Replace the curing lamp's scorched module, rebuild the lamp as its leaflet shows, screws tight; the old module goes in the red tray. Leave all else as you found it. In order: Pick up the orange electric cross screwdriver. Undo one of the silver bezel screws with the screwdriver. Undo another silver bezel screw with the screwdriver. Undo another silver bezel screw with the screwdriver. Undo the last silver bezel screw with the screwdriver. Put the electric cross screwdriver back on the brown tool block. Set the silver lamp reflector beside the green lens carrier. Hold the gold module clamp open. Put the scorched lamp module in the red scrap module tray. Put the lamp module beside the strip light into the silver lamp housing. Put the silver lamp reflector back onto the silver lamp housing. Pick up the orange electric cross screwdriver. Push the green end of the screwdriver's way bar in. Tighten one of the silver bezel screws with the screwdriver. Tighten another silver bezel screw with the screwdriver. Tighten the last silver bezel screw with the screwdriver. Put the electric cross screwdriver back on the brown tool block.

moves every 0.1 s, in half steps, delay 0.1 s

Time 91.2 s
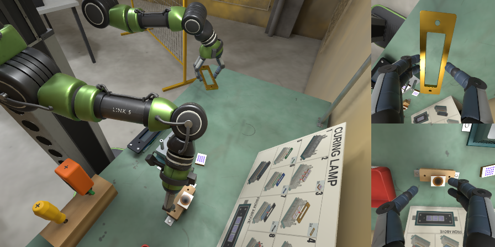C547 R498631307500600501542499591059t500461646i512537647m488537647e421558336 L526616426498600500599502516044t500531645i512469647m488469647e427560446

R515544505501518498500
R513550505
R508542503500506500500
R504526501
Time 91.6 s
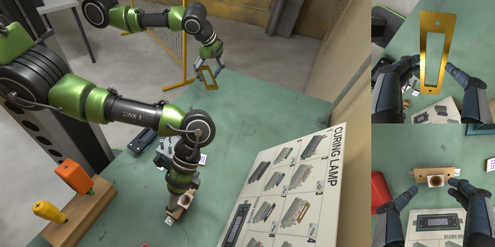C547 R501637307501600501550498586059t500461646i512537647m488537647e427557335 L526616426498600500599502516044t500531645i512469647m488469647e427560446

hold
hold
hold
hold
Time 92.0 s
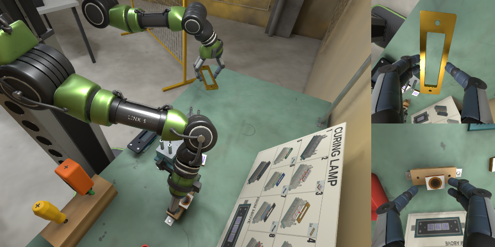C547 R501640308501600501551498586059t500461646i512537647m488537647e429556335 L526616426498600500599502516044t500531645i512469647m488469647e427560446

hold
R501510504500498500500
R504520508500496500500
R503526510
R502526507
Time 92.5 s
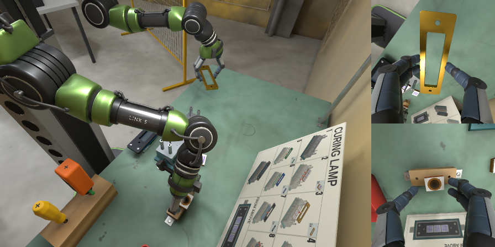C547 R502643308501600501550498587059t500461646i512537647m488537647e430556335 L526616426498600500599502516044t500531645i512469647m488469647e427560446

R501524504
R497522501
R498516499
R498508499
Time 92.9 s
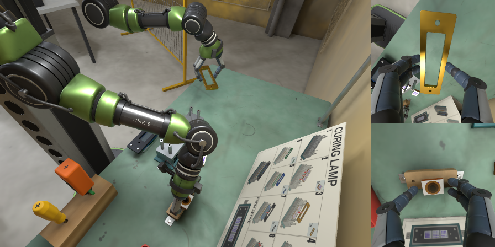C547 R502646309501600501549498587059t500461646i512537647m488537647e432555335 L526616426498600500599502516044t500531645i512469647m488469647e427560446

hold
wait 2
Rt500505500i500495500m500495500
hold
Rt500505500i500495500m500495500
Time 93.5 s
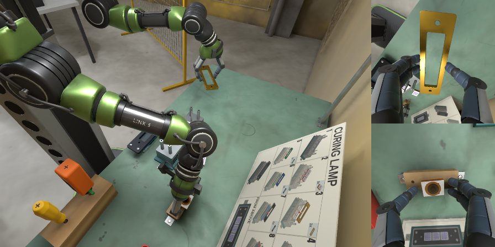C547 R502647309501600501549498587056t500463646i512536647m488536647e432555335 L526616426498600500599502516044t500531645i512469647m488469647e427560446

Rt500505500i500494500m500494500
Rt500506500i500494500m500494500
Rt500506500i500494500m500494500
Rt500506500i500494500m500494500
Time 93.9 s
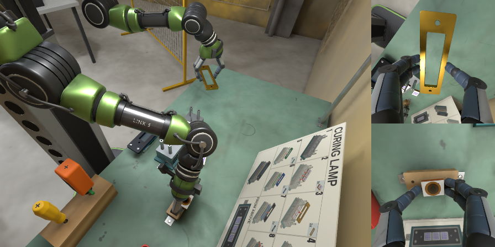C547 R502647309501600501549498587045t500468646i512530647m488530647e432555335 L526616426498600500599502516044t500531645i512469647m488469647e427560446

Rt500503499i500497499m500497499
Rt500509497i500493498m500493498
Rt500514495i500489496m500489496
Rt500516495i500487496m500488496
Rm500487497
hold
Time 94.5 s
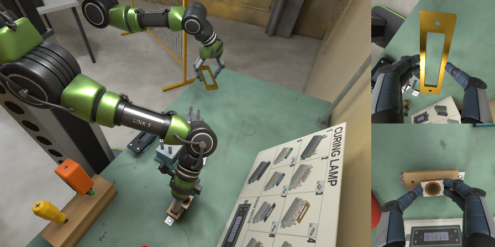C547 R502647309501600501549498587039t500472645i512527647m488527646e432555335 L526616426498600500599502516044t500531645i512469647m488469647e427560446

hold
R497482501
R497466501
R496442499
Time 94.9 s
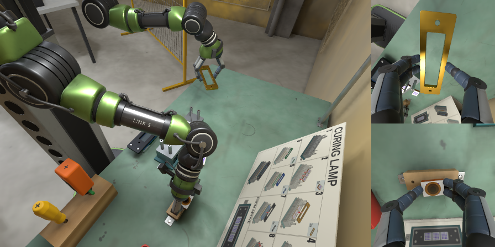C547 R502646309501600501549498587039t500472645i512527646m488527647e431555335 L526616426498600500599502516044t500531645i512469647m488469647e427560446

R494428492
R486430474500504500500
R476440453500512500500
R463452424500522500500
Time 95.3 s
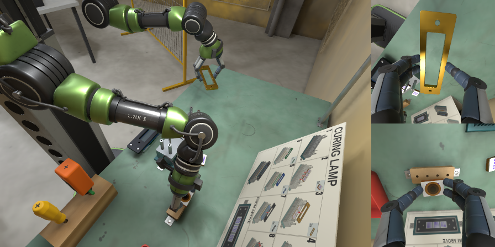C547 R502636307501600501550498586039t500472645i512527646m488527647e427557335 L526616426498600500599502516044t500531645i512469647m488469647e427560446

R451460396500532500500
R445466377500542500500
R441474371500548500500
R440484369500550500500
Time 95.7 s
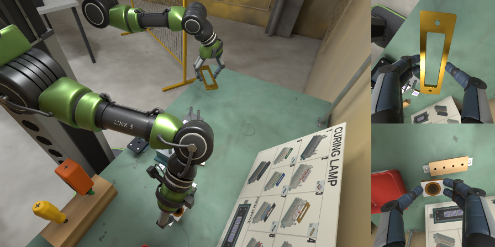C547 R495630291501600502564498577039t500472645i512527646m488527647e425557330 L526616426498600500599502516044t500531645i512469647m488469647e427560446

R440494369499550502500
R440506369499550502500
R440514369497546501500
R445516384498538499500
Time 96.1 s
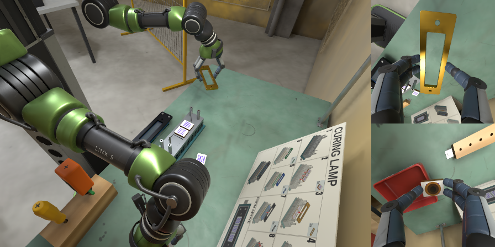C547 R486630271501600502582498557039t500472645i512527646m488527647e428555322 L526616426498600500599502516044t500531645i512469647m488469647e427560446

R453514403498528499500
R469508438
R482502466
hold
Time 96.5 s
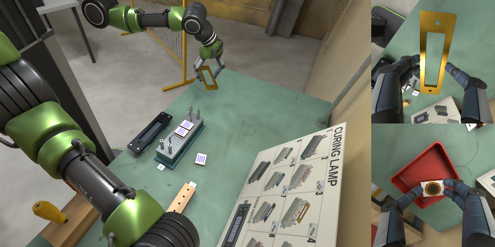C547 R480632256502600501590498544039t500472645i512527646m488527647e430553316 L526616425498600500599502516044t500531645i512469647m488469647e427560446

hold
hold
hold
hold
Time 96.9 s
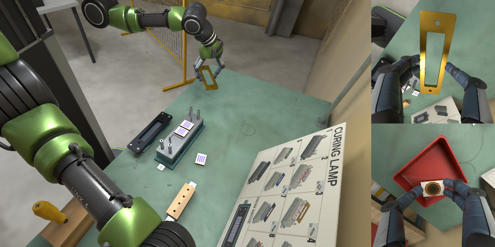C547 R479632255502600501590498543039t500472645i512527646m488527647e430553315 L526616426498600500599502516044t500531645i512469647m488469647e427560446

R499516502
R499538502
R499562504
R497574503
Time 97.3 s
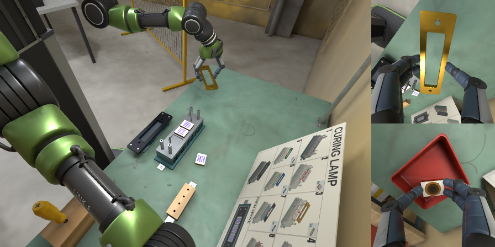C547 R479637255502600501590498543039t500472645i512527646m488527647e431552314 L526616426498600500599502516044t500531645i512469647m488469647e427560446

R497572503
R497564501
R497548501
R497536501 Lt500484496i500515496m500515496
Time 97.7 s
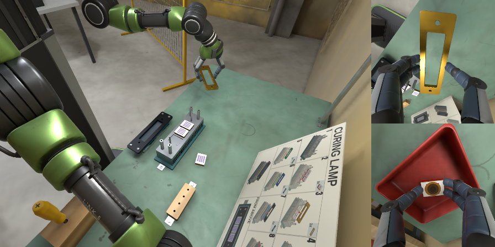C547 R479648255502600501590498543039t500472645i512527646m488527647e436549310 L526616425498600500599502516044t500531645i512469647m488469647e427560446

hold
hold
hold
hold
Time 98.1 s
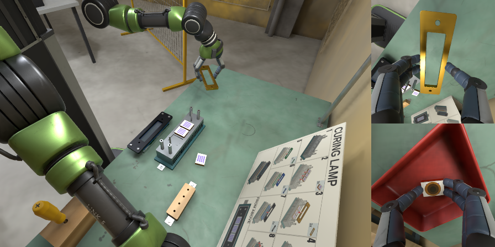C547 R479651255502600501590498543039t500472645i512527646m488527647e438547308 L526616426498600500599502516044t500531645i512469646m488469646e427560446

hold
hold
hold
R499498504
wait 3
Rt500511498i500490498m500490498
Rt500504499i500497499m500497499
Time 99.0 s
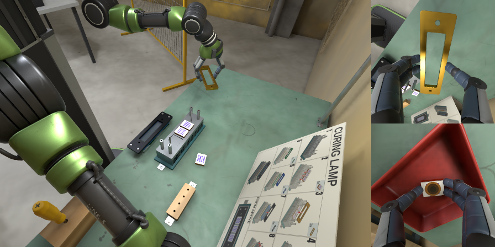C547 R479651255502600501590498543041t500470645i512528647m488528647e438547308 L526616426498600500599502516044t500531645i512469646m488469646e427560446

Rt500499500i500501500m500501500
Rt500498500i500502500m500502500
Rt500497500i500503500m500503500
Rt500496500i500504500m500504500
Rt500494500i500506500m500506500
Rt500496500
Ri500503500m500503500
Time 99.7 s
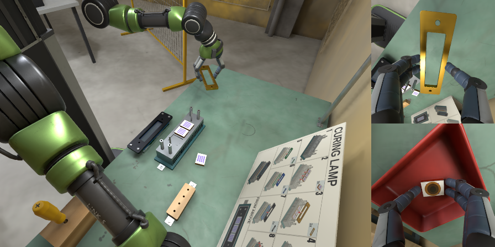C547 R479651255502600501590498543052t500464645i512534647m488534647e438547308 L526616426498600500599502516044t500531645i512469646m488469646e427560446

hold
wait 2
R497472501
R499444504
R500414506
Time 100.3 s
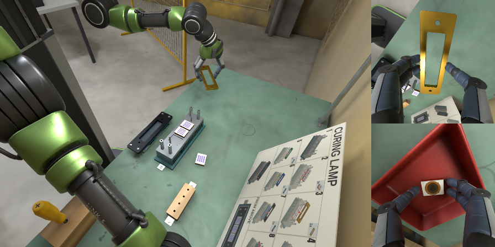C547 R480648255502600501590498543054t500464645i512535647m488535647e436549310 L526616425498600500599502516044t500531645i512469646m488469646e427560446

R501400515
R510410533500496500500
R518432557500492500500
R533460588499484502500
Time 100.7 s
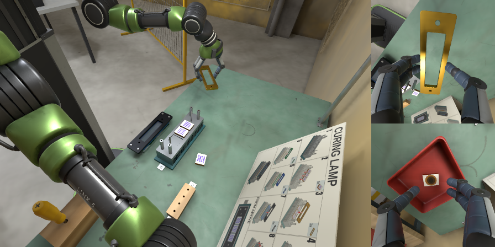C547 R481635259502600500589498545054t500464645i512535647m488535647e430553317 L526616426498600500599502516044t500531645i512469646m488469646e427560446

R545480613501476503500
R554492631502468501500
R557496641500464500500
R556498642500460500500
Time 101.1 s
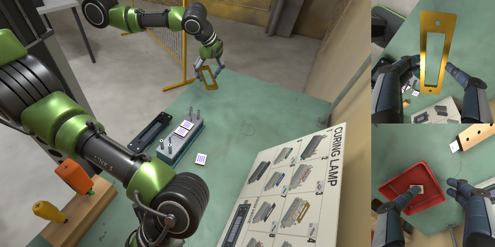C547 R489632277501600501582499557054t500464645i512535647m488535647e428556325 L526616426498600500599502516044t500531645i512469646m488469646e427560446

R556498644500456500500
R556498642503454499500
R556498642503454499500
R556500642503456499500
